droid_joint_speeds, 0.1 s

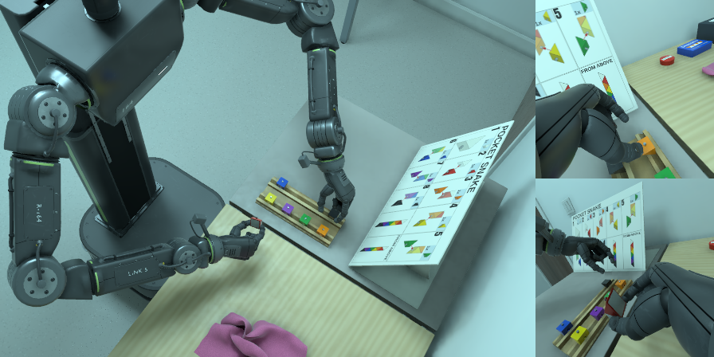R joints 38 52 -78 106 3 -1 116, 449 -47 91, -9 87 -49, 99 15 7, 10, tips 13 23 104, 13 54 106, 5 38 53, -9 36 47, -18 35 43. L joints 64 42 -91 93 38 -30 79, 578 83 88, 2 -47 -88, -99 8 -7, 20, tips 13 -17 105, 13 -62 105, 6 -37 63, -8 -34 55, -17 -33 50. Torso joints 777. Base. Camera 700 -488 1292, -22 41 -88, 83 55 5

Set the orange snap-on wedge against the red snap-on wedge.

[0.00, 0.00, 0.00, 0.00, 0.00, 0.00, 0.00, 1.00, 0.000, 0.000, 0.000, 0.000, 0.000, 0.000, 0.000, 0.000, 0.000, 0.000, 0.000, 0.000, 0.000, 0.000, 0.000, -0.12, -0.06, 0.07, -0.08, -0.13, -0.08, 0.13, 0.75, 0.000, 0.000, 0.000, 0.000, 0.000, 0.000, 0.000, 0.000, 0.000, 0.000, 0.000, 0.000, 0.000, 0.000, 0.000, 0.000, 0.000, 0.000, 0.00]
